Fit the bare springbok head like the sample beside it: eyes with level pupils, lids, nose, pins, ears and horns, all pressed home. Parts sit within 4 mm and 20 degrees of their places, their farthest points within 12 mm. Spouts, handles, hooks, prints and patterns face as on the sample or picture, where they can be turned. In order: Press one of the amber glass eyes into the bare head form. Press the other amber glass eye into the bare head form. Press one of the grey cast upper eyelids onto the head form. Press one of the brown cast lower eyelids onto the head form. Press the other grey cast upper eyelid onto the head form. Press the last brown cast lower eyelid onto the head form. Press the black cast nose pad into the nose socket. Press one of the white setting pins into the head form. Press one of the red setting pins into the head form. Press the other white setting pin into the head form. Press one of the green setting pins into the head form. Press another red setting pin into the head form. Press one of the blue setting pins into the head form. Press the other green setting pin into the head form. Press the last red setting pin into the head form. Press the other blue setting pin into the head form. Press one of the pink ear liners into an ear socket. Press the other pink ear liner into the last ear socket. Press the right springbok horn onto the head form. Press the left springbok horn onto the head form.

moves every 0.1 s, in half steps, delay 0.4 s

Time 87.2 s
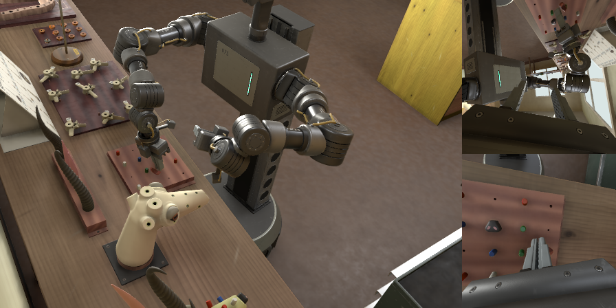C543 R473775519526597500575479438002e440697579 L507707493474540588407467487051e586682467

R496472499487490503500
R494446499476484505500
R495426497470480506500
R495410495466476507500e466444550
R499402494466476507500e475438550
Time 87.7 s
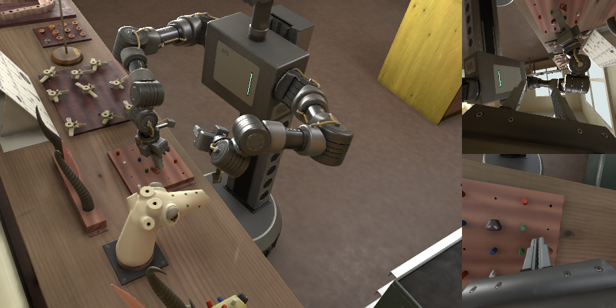C543 R472774519526597498577478440002e440696579 L507707493474540588407467487051e586682467

R504400493465476509500
R509404496467476511500
R515410497466476513500
R520416500468478515500
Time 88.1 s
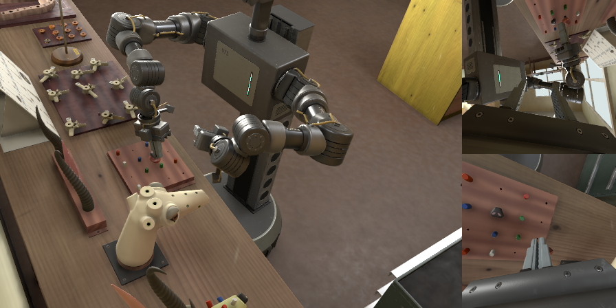C543 R471759518523596481585471456002e434689587 L506707493474540588407467487051e586682467

R528428504468480515500
R533436507467478517500
R539448511469480520500
R542458513469480520500e504468519
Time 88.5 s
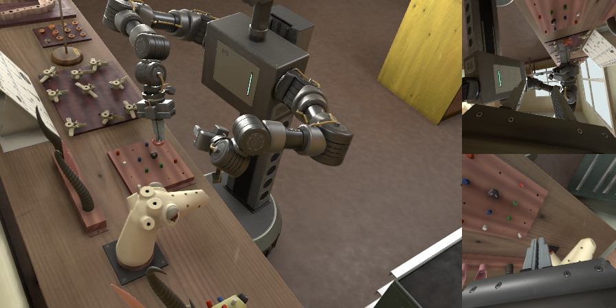C543 R474740517520591463593471478002e430678596 L506707493474540588407467487051e586682467

R548470517469480522500
R547480519469482522500
R545490518471482522500
R544496516472484525500
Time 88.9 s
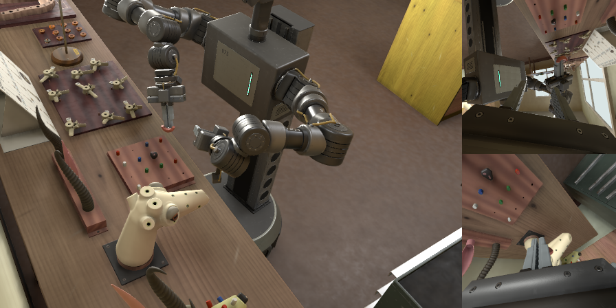C543 R480728519515583447598480496002e429671602 L506707493474540588407467487051e586682467

R538500514472484527500
R532502513472486525500
R519504508477490520500
R509504506484492517500
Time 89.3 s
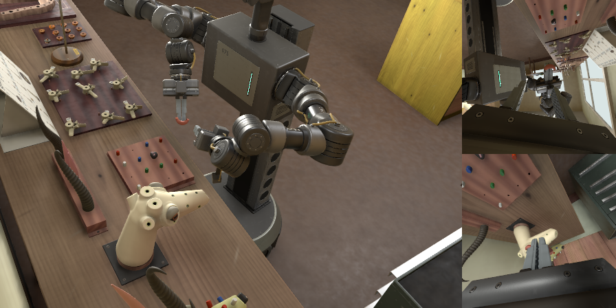C543 R489725522511572432599496512002e431667603 L507707493474540588407467487051e586682467

R502502502492496510500
R502500500495498505500
hold
hold
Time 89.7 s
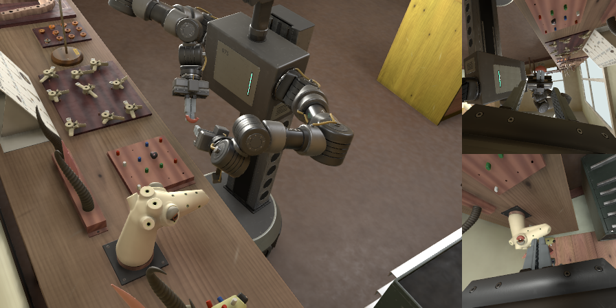C543 R495725524507562422597513519002e435664600 L507707493474540588407467487051e586682467

hold
L495506515498498500500
L490514535496496499500
L485524560496494499500
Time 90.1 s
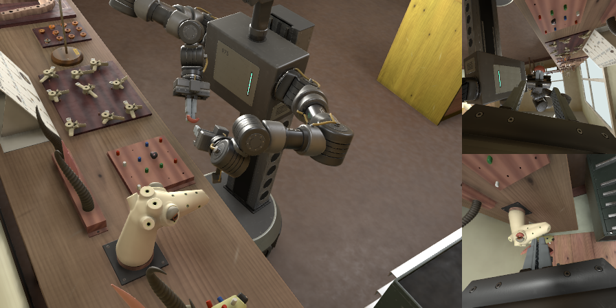C543 R495725525506558419596518520002e436664599 L507707493474540588407467487051e586682467

L481530576496494501500
L479534584496494501500
L479532577496496501500e502546492
L482526562496496501500
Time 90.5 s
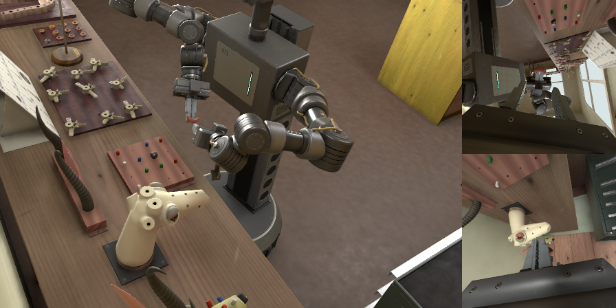C543 R495725525506558419596518520002e436664599 L505708498473542587407467486051e587686465

L486520546
L492512527
L495506513
hold
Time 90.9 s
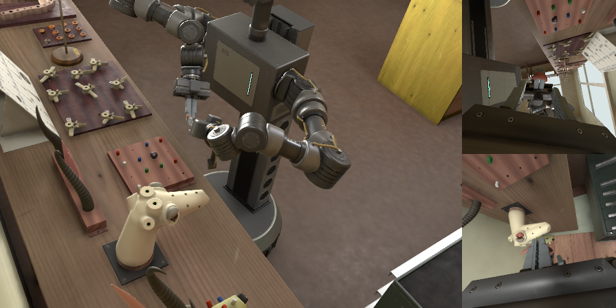C543 R495725525506558419596518520002e436664599 L501715513470544584407466484051e589699463

R500500502
hold
hold
hold
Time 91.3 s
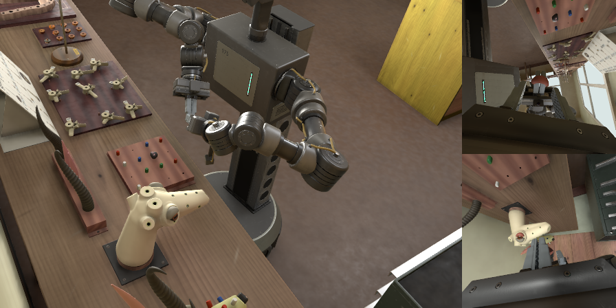C543 R495725525506558419596518520002e436664599 L500717518469545584407466484051e588702462

hold
hold
L500500500
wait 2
L496504507500502498500
L491506512503504497500
L488510518503506495500
L487510520
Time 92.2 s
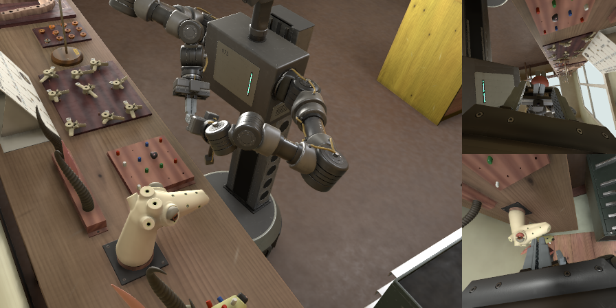C543 R495725525506558419596518520002e436664599 L499717518469545584407466484051e588702462

L491510521
L496508520
L497506514
L498504510
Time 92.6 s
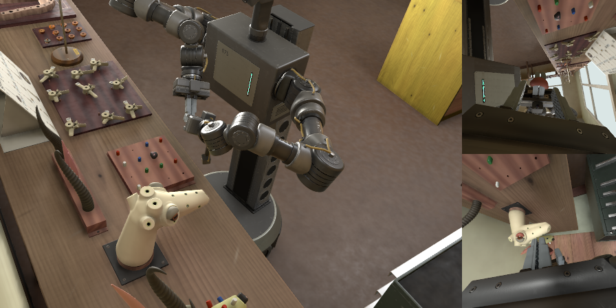C543 R495725525506558419596518520002e436664599 L498718520472544585406468486051e585703462

hold
hold
hold
L500500500500500500460
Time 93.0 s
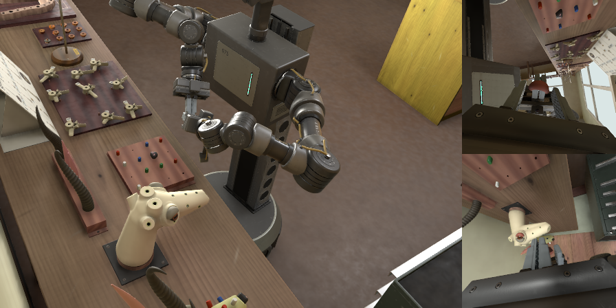C543 R495725525506558419596518520002e436664599 L497720523473544585406468486051e582704462

L500500500500500500460
L500500502500500500460
hold
L500500500
L500500500500500500460
L500500500500500500490
L500500500500500500490
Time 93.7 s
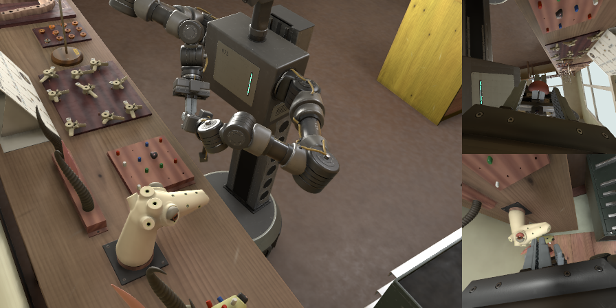C543 R495725525506558419596518520002e436664599 L497720524473544585406468486051e582704462

L500500500500500500490
hold
hold
hold
hold
R500500500500500500517
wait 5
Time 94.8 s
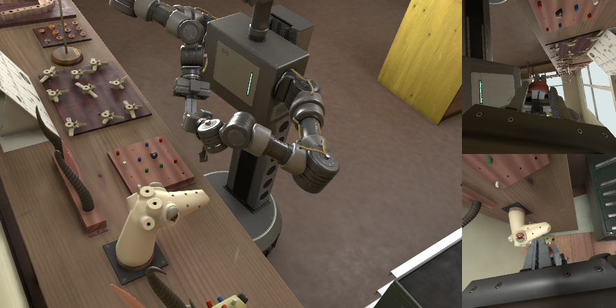C543 R495725525506558419596518520002e436664599 L496720524473544585406468486041e582704462

R501496506
R499490514
R499482524
R499474534
R498474538
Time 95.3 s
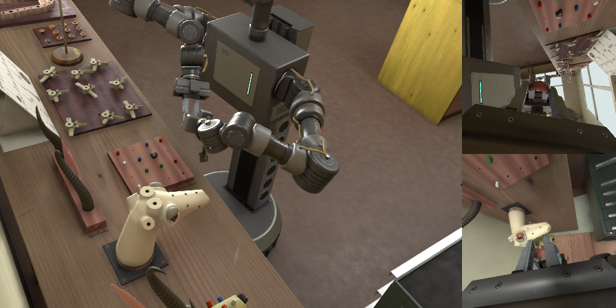C543 R495725525506558419596518520019e436664599 L497720524472544585406468486041e582704462

R497476532
R497484522e505474524
R497492512e507484514
hold
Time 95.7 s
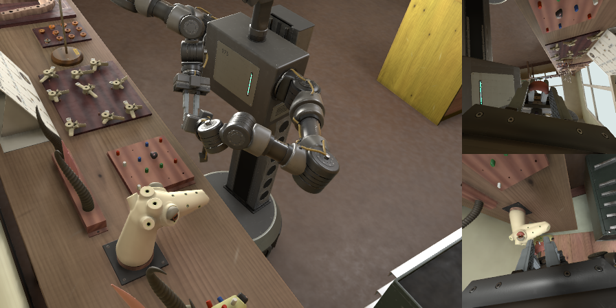C543 R495722529506558419596518520019e436661602 L497720524472544585406468486041e582704462

hold
hold
R495490513505500507500 L501498496501494496500
R484482527509500514500 L501496484501486494500
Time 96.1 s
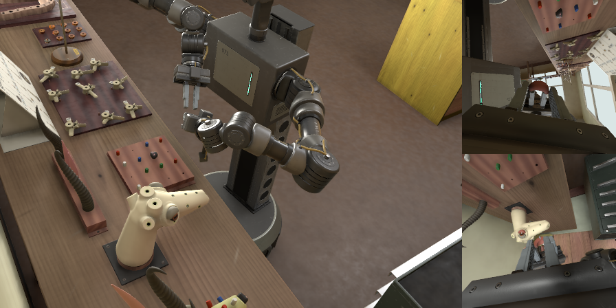C543 R494719534505558419596518520019e436655607 L496720524472544585406468486041e582704462

R457472546514500521500 L506490454502476490500
R429470560519498527500 L509484422503468488500
R408474566521498527500 L508484397503468488500
R396486563519498525500 L509490387502472490500
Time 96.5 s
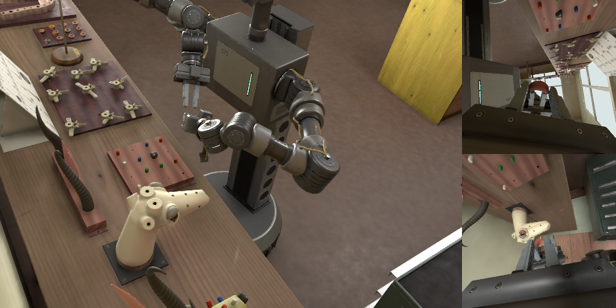C543 R493718535504560420596521520019e437655608 L496720523471544585406470484041e583704462

R391500560520500523500e455514591 L510494381502474490500
R389510557518500520500e459522585 L512500382504476493500
R393518558518498520500e462526580 L512504382504478493500
R397526559518498518500e472520582 L509510383503478495500
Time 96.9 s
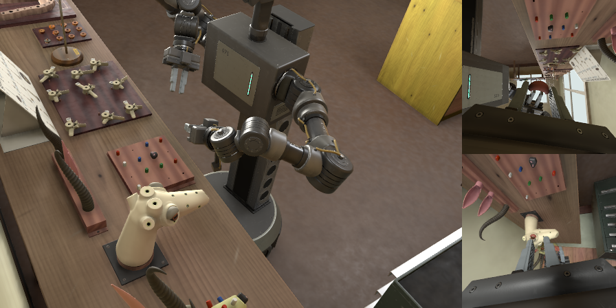C543 R479713547494569428591534524019e434649623 L498718507458545579409477465041e591703462

R399534560518498518500e475522576 L505516382504478493500
R401540560517498518500e477528569 L505522382504478493500
R405548561519498516500e482526564 L503526384503478495500
R407554561519498516500e483530558 L501534385505476495500
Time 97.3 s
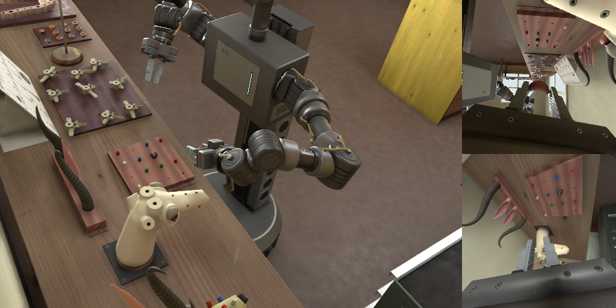C543 R458715558484575436585543530019e425653640 L501718484448545572415483450041e596700463

R413560561519498516500e487526550 L496542387506474493500
R419564562519496516500e489528543 L491550392508474493500
R422570565522496519500e487528532 L480558405508470493500
R428574566524496520500e491520521 L471562426510470494500
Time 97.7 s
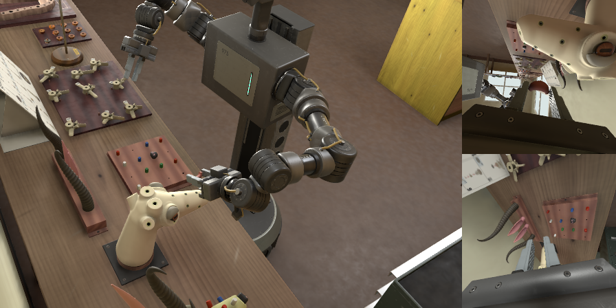C543 R441722568477580444580548536019e420659655 L502721463440545566422487439041e592694464

R440574560526496520500e494514501 L469550456509472496500
R452564551527496518500e493510484 L473534482507478497500
R469544536525496516500e497500469 L482518498504486499500
R485522521520496513500e506484462 L491508502502494500500
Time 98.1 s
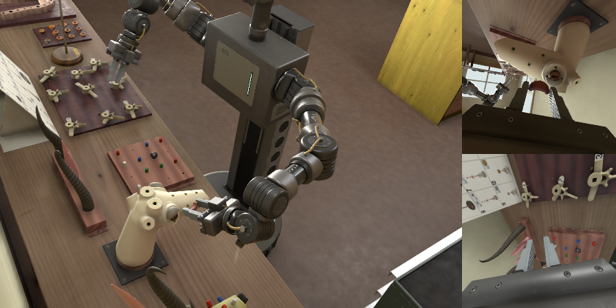C543 R422737582468584456572552546019e417665664 L500732441430545556436495423041e581694464

R494508509512498509500e511476468
Re510480482
R500500500
hold
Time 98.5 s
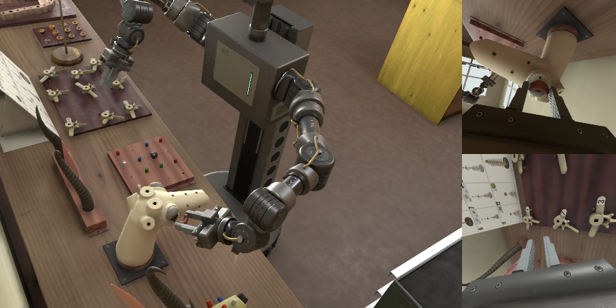C543 R414748591459586469564551557019e416667663 L495738437424543548446500416041e580702463

hold
R500500500502500500500
hold
R502500500500500500500
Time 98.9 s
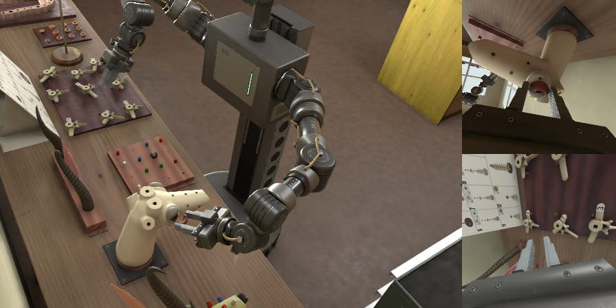C543 R413748592457586472562551560019e417663659 L495738437424543548447500415041e580703462

hold
R500500500
hold
hold
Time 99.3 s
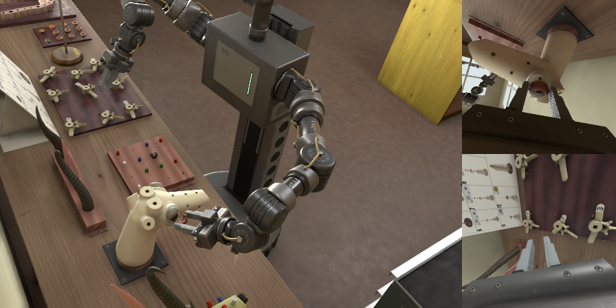C543 R413749592457586473562550560019e417663658 L495738437424543548447500415041e580703462

hold
L490504506502500500500
L481508510
L479510512502498500500
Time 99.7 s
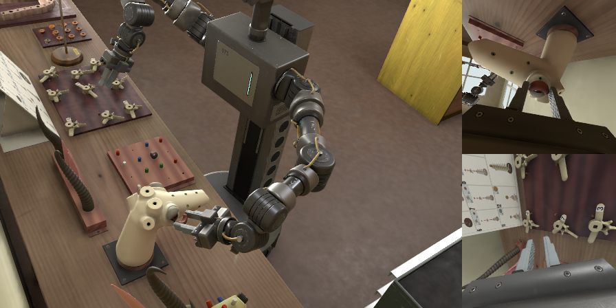C543 R413749592457586473562550560019e417663658 L495738437424543548447500415041e580703462

L486508509
L488506508
L488506510
L488506510
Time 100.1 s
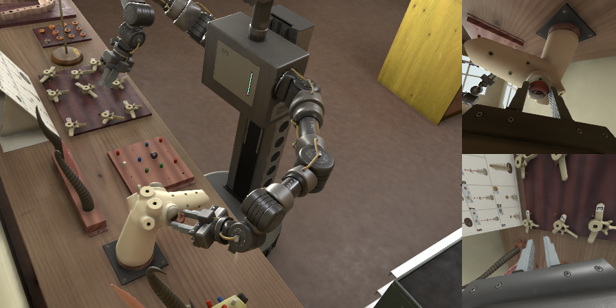C543 R413749592457586473562550560019e417663658 L493739438424543548447500415041e580705462

L490504508500502502500
L492502507
hold
hold
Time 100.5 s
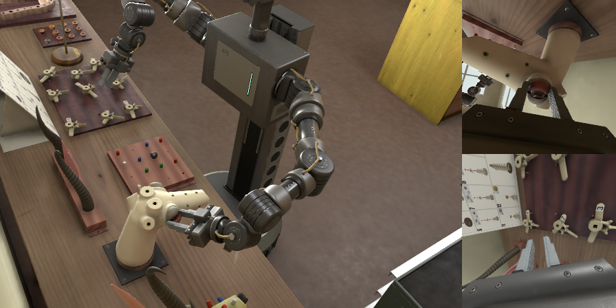C543 R413749592457586473562550560019e417663658 L490741440423543548447501415041e580707462

L497502503500500500500
L500500500500500500510
L500500498500500500508
hold
hold
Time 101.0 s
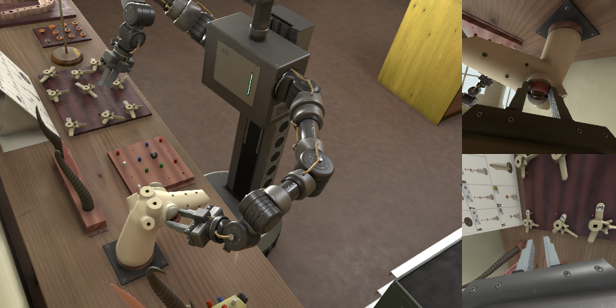C543 R413748592457586473562550560019e417663658 L490741440423542548447500415041e580708462

L502498498
L509494496
L516492491
L521494488500500498500
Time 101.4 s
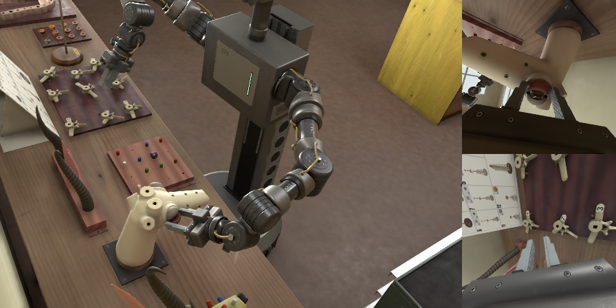C543 R413749592457586473563550560019e417663658 L490741440423542548447500415049e580708462

L521498488498502498460
L514506491498502498460
L507512495500500500460
L502512500500500500468
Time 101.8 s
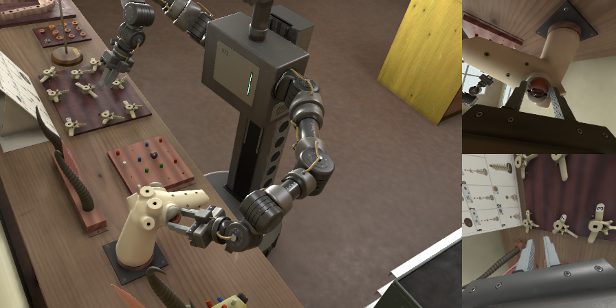C543 R413749592457586473562550560019e417663658 L491740439423542548447500415049e580707462

L500506502
L495502503
L493502505
L488506510
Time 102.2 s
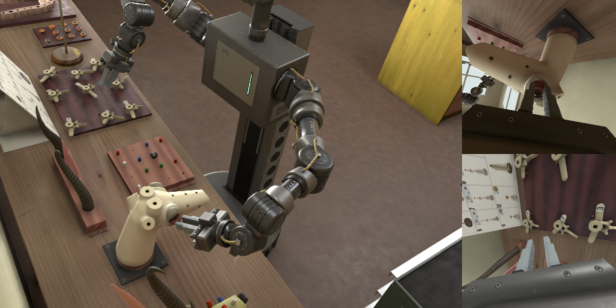C543 R413749592457586473562550560019e417663658 L494741437424543548447500415010e580705462

L485510513
L480514518500502498500
L477516522
R495504505 L474516523499504496500
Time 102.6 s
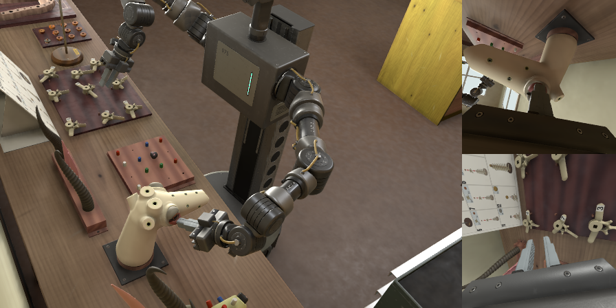C543 R413749592457586473562550560019e417663658 L494742438424543548447500415000e580706462

hold
L476516523
R493502503
L474516523501506496500
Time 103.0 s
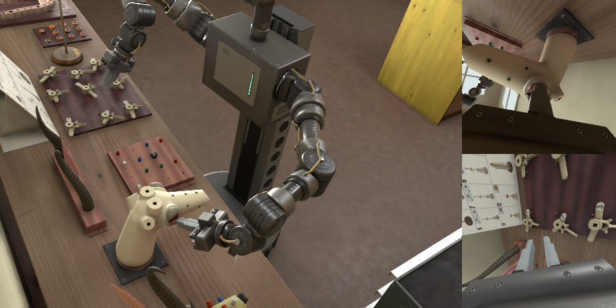C543 R414748591457586473562550560019e417663658 L494742438423542547448499415000e581707462

L474516523
L474516523
L474516523
L479514520499504496500
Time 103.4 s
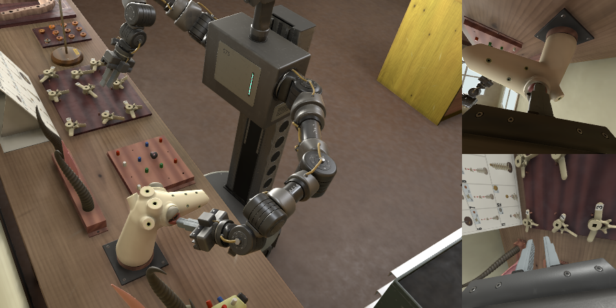C543 R414748591456586473562550560019e417663658 L494742438423542547448499415000e581708462

L486508515
R494504501 L503500507497504493500
L523488499495506493500
L538472514492508490535
R502498498 L550454544485510486500e571458503
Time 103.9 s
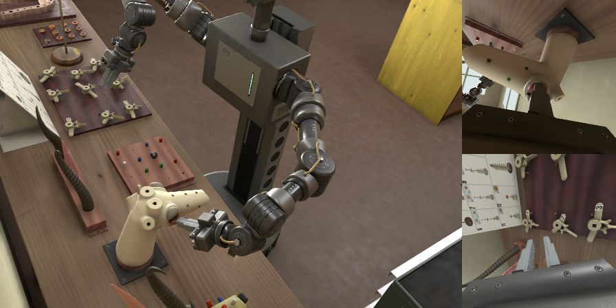C543 R414748592456586473562550560019e417663659 L494742438423542548447499415000e580707462

L546454580481512484500e595470505
L530462603483512486500e589488505
L508476614487512487500
L490486621488510489500
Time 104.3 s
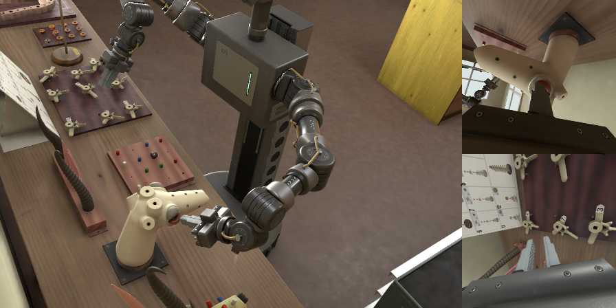C543 R413749592457586473563550560019e417663659 L496740439427547549444499417000e581703462

R498502502 L481496621490510490500
R500500502 L478502620492510490500
L472508619492510490500
R500500502 L468516618492510490500
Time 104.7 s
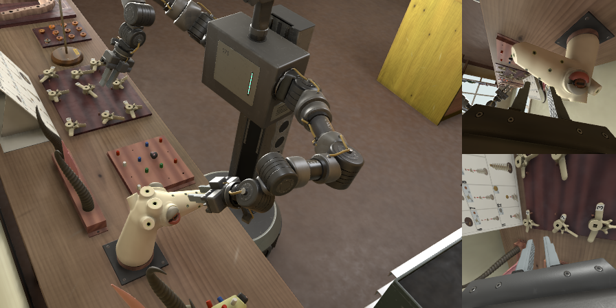C543 R413748591457586473562550560019e417663658 L503732460436560548437496422035e598700463

L463522611492508492500e458496497
L459528610492508492500
L458534607492508492500
L457540603493508492500
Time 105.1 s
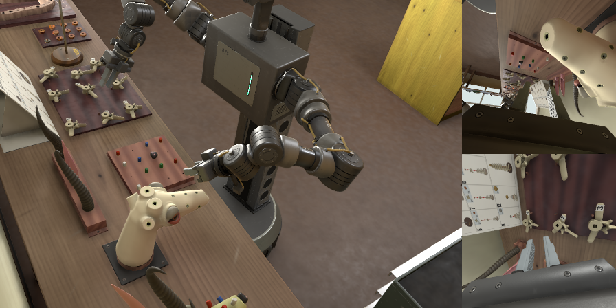C543 R413748592457586473562550560019e417663658 L498733483444568547432495427035e598701463

L454546598493508492500
L450552596492510490500
L449558591492510490500
L448562587492508492500e392510525
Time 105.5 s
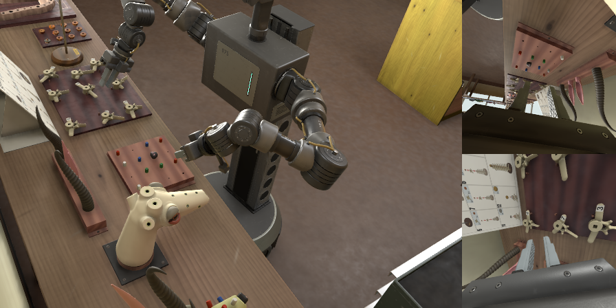C543 R413749592457586473562550560019e417663658 L490739504450574546428495431035e587701462

L447568581492508492500e395516528
L447572574492510490500e391520537
L448578566492510490500e396526545
L452580559490510490500e404526546
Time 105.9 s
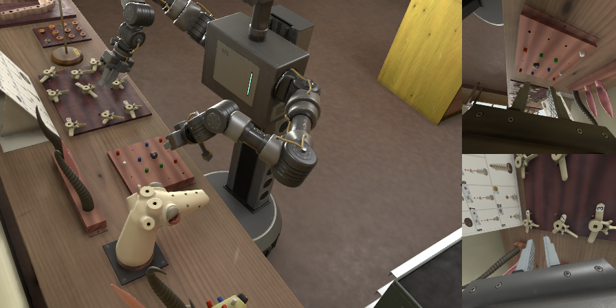C543 R413749592457586473562550560019e417663658 L480749523458579545424496435035e567703464

L461576547490510490500e419522543
L475566531492510490500
L486546515493508492500
L495526505
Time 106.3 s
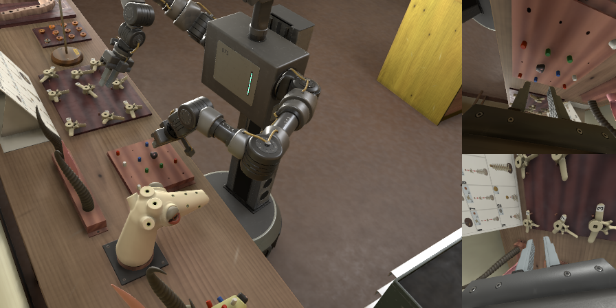C543 R413749592457586473562550560019e417663658 L469764537466584543419498441035e546706471

L498510500498502498500
hold
hold
hold
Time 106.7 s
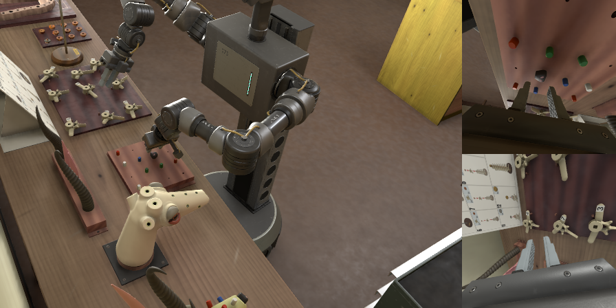C543 R413749592457586473562550560019e417663658 L465775543474588540416500446035e533710479

L502508500500500502500
L502518500
L504526499
L502526498498498500500
L500520498
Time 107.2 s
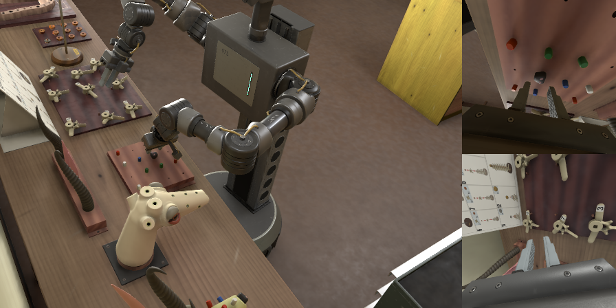C543 R413749592457586473562550560019e417663658 L464777543475588540416501447035e531711480

L500512500
L500504500
hold
L500500500500500502465
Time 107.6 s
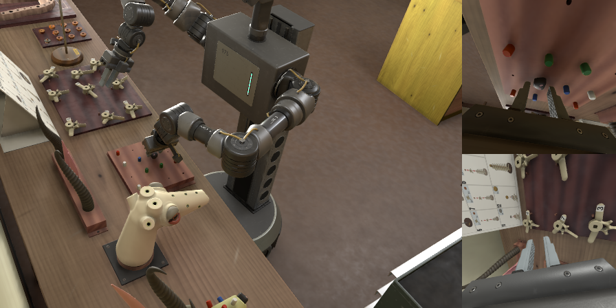C543 R413749592457586473562550560019e417663658 L465781542475588539416500446035e532714480

hold
hold
hold
hold
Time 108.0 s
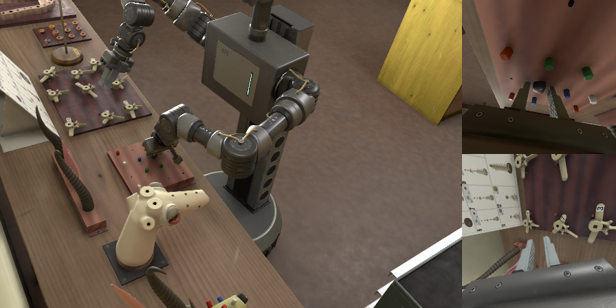C543 R413749592457586473562550560019e417663658 L465782543475589539416500446035e532715480

hold
L500498500
L500488500
L500476500
L500460500500500502500
L501444496499500506500
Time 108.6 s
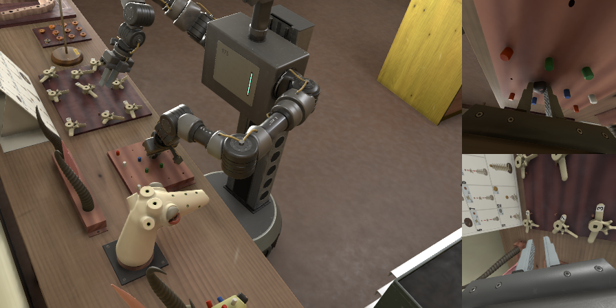C543 R413749592457586473562550560019e417663658 L465782543474588539416499446023e532715480

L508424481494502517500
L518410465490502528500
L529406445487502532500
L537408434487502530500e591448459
